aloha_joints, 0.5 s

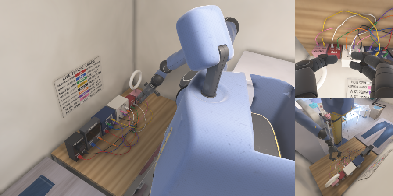R joints 52 106 -93 122 -23 -25 19, 452 -730 224, 46 -16 -87, 28 96 -3, 33, tips 0 -28 159, 15 27 160, -15 27 160. Torso joints 916. Base. Camera 96 514 1234, 19 -76 -61, -96 -28 4
[0.914, 1.855, -1.628, 2.130, -0.400, -0.430, 0.323, 0.21, 0.000, -0.028, 0.159, 0.015, 0.027, 0.160, -0.015, 0.027, 0.160, 0.916, 0.000, 0.000, 0.000]

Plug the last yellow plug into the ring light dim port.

[0.938, 1.872, -1.626, 2.245, -0.349, -0.511, 0.321, 0.21, 0.000, -0.028, 0.159, 0.015, 0.027, 0.160, -0.015, 0.027, 0.161, 0.915, 0.000, 0.000, 0.000]
